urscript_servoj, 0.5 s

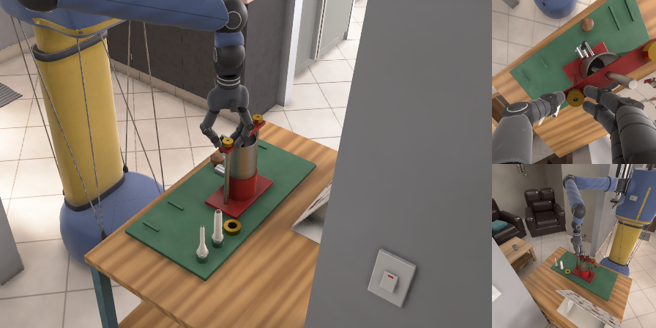R joints 101 38 -109 88 -78 9 85, 856 -279 1137, 0 1 -100, 58 81 0, 31, tips 0 -27 176, 15 26 177, -15 27 178. Torso joints 894. Base. Camera 1561 -1261 2030, -42 65 -63, 82 58 5
servoj([1.7626, 0.6601, -1.8948, 1.5347, -1.3665, 0.1547, 1.4861])
rq_move(202)
set_thumb([0.000, -0.027, 0.176])
set_index([0.015, 0.026, 0.177])
set_middle([-0.015, 0.027, 0.178])
set_torso([0.894])
set_base([0.000, 0.000, 0.0000])

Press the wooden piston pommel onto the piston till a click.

servoj([1.7875, 0.6563, -1.9202, 1.5410, -1.3561, 0.1737, 1.4943])
rq_move(169)
set_thumb([0.000, -0.040, 0.177])
set_index([0.015, 0.039, 0.178])
set_middle([-0.015, 0.038, 0.178])
set_base([0.000, 0.000, -0.0002])
